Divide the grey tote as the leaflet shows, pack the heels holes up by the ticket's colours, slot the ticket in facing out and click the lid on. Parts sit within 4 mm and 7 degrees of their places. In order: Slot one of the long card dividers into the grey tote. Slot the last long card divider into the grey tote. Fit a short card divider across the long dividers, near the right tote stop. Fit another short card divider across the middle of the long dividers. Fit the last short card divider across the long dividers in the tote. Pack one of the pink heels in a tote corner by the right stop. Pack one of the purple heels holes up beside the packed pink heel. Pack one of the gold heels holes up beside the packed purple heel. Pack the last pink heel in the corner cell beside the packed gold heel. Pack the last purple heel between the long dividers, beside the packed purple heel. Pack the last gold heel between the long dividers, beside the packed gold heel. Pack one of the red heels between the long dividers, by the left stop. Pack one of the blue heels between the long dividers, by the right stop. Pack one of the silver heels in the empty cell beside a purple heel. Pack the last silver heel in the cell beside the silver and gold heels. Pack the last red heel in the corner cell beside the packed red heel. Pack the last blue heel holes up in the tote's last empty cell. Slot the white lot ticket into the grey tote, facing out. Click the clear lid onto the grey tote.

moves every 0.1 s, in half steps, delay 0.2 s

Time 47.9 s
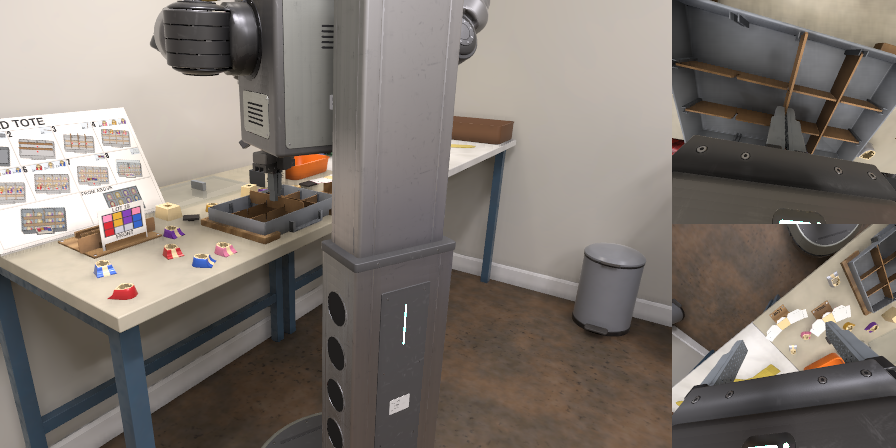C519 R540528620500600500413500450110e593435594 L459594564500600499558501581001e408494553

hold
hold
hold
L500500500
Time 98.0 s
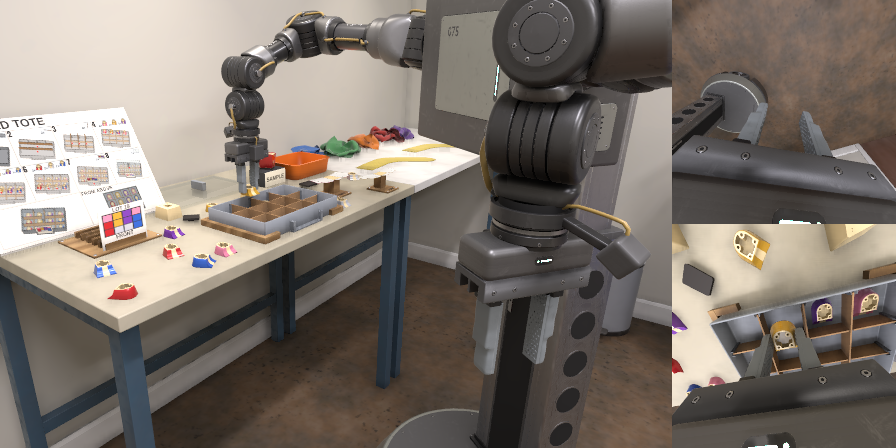C519 R442588566500600500558500581031e478490604 L541569354500600500405500468046e590484324

R500560500
R499542498
R502524499
hold
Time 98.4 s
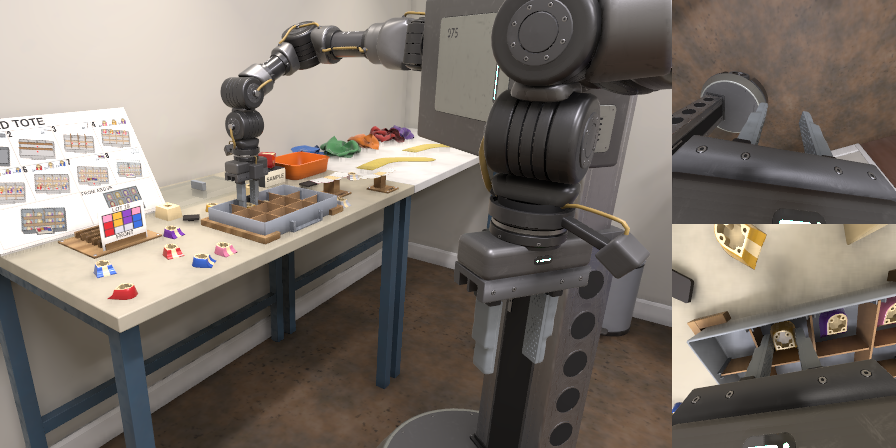C519 R441599566500600500558500581031e477495603 L540569354500600500405500468046e590485324

hold
hold
R500502500500500500510
R500500500500500500505
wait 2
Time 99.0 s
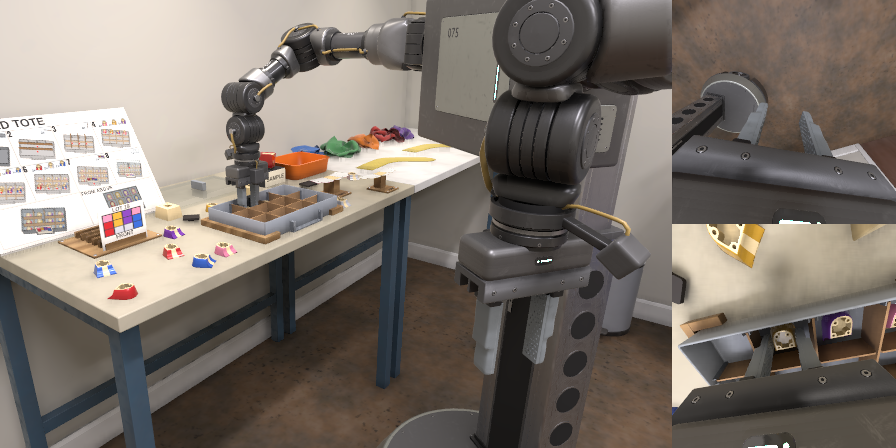C519 R442601566500600500558500581031e476497602 L541569354500600500405500468046e590485324

hold
hold
hold
hold
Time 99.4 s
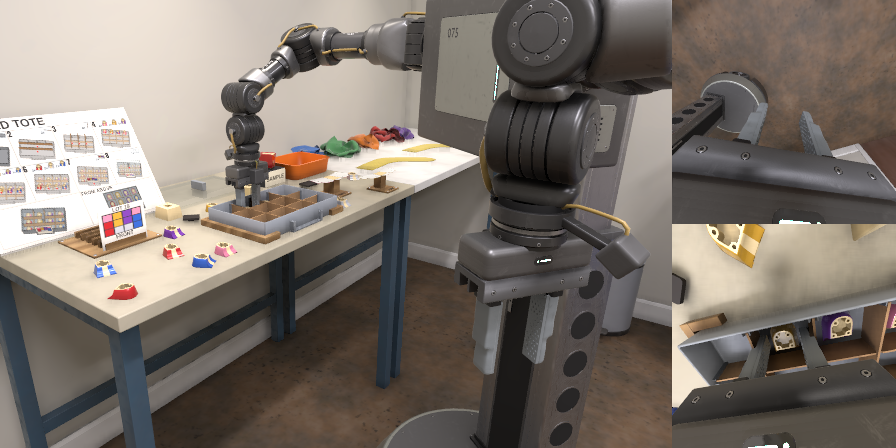C519 R442601566500600500558500581036e476497602 L541569354500600500405500468046e590485324

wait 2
R500496500
R500480500
R500460500
R500438500
R500428494
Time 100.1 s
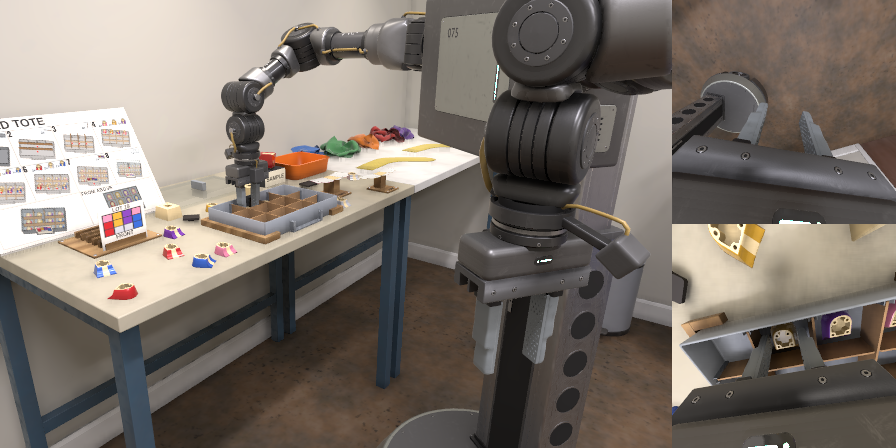C519 R441598566500600500558500581036e477495603 L541569354500600500405500468046e590485324

R499434469
R498450440502498499500
R496470413
R496484401e452484433
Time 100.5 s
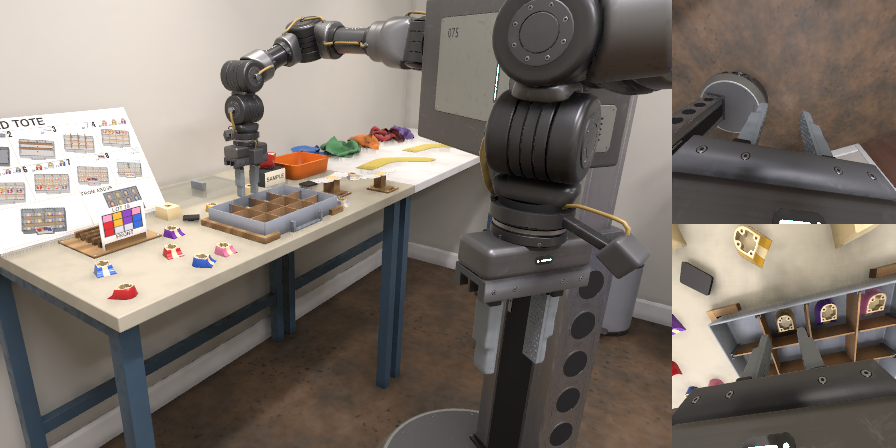C519 R441587564500600500558501581036e478491604 L541569354500600500405500468046e590485324

R498496394499498498500e448488422
R498500394
R497504390
R497508390500498500500
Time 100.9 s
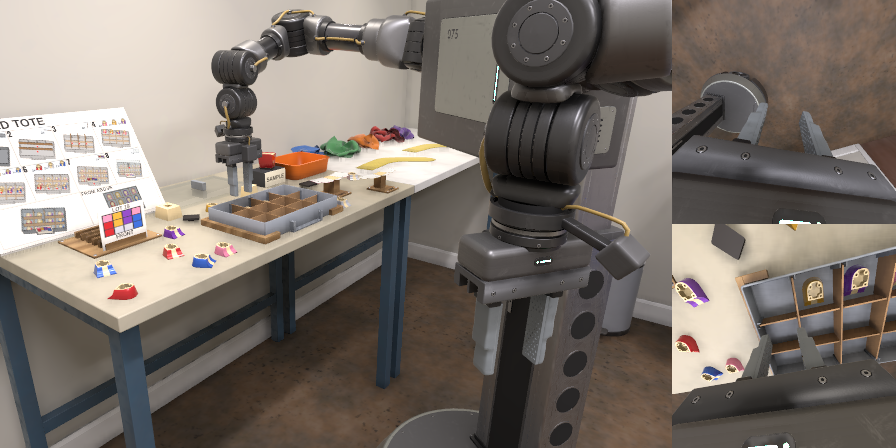C519 R440582545500600501557499582036e469488592 L541569354500600500405500468046e590485324

R495508389
R497512388
R497518396498498501500e474508403
R499524410e482512414
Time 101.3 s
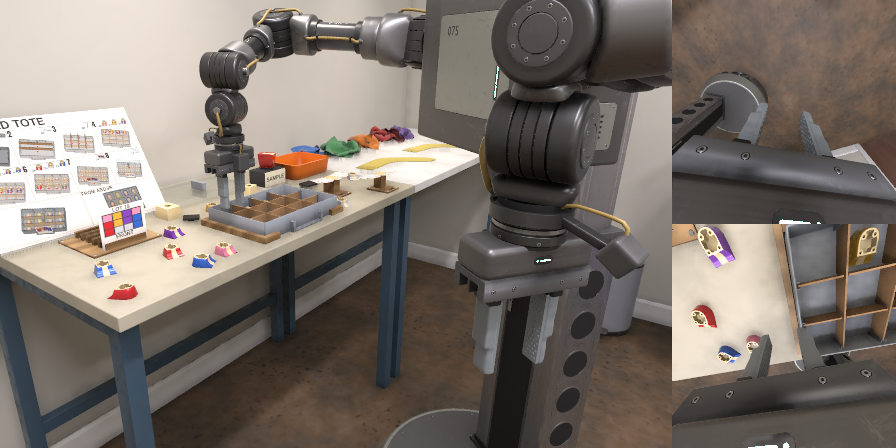C519 R439584523500600501556499583036e460489573 L541569354500600500405500468046e590484324

R497528438
R498526467
R498516488
hold
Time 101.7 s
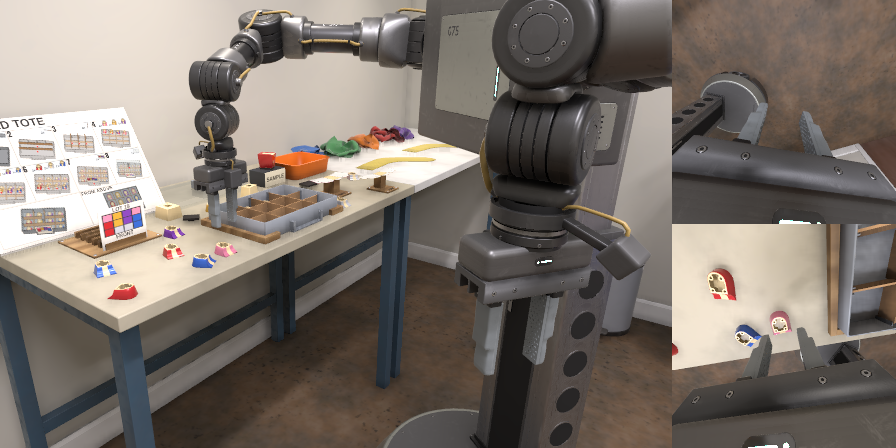C519 R438588505500600500555500583036e455492556 L541569354500600500405500468046e590484324

R501500502
hold
hold
R499512503500500500510
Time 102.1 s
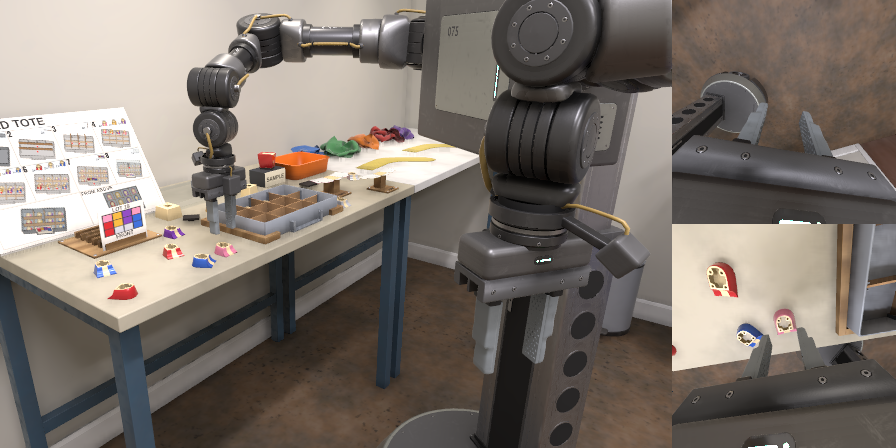C519 R438590503500600500555500583036e455493554 L541569354500600500405500468046e590484324

R499526504
R499542504
R499550503
R501544502
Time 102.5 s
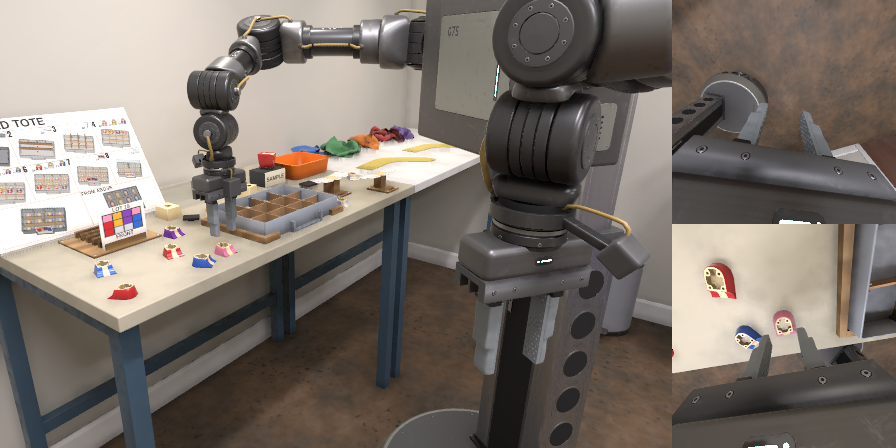C519 R438593504500600500555500583037e455495554 L541569354500600500405500468046e590484324

R501532502
R500516500
hold
hold
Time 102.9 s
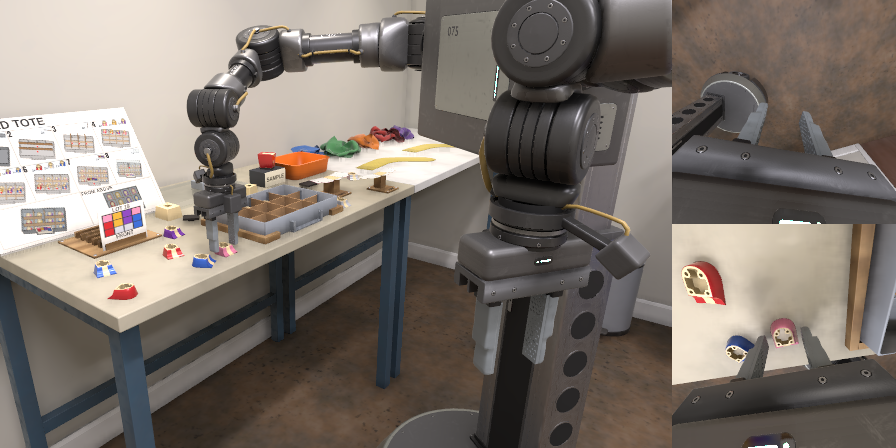C519 R438601504500600500555500583046e455501553 L541569354500600500405500468046e590484324

hold
R500498500500500500480
hold
hold
hold
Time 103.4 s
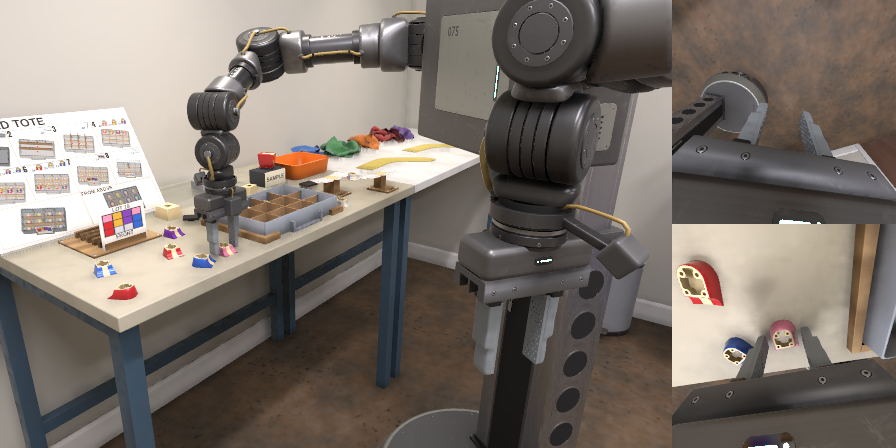C519 R438602504500600500555500583037e455501553 L541569354500600500405500468046e590484324

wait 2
R500490500500500500494
R500472500
R497450511
R496438528
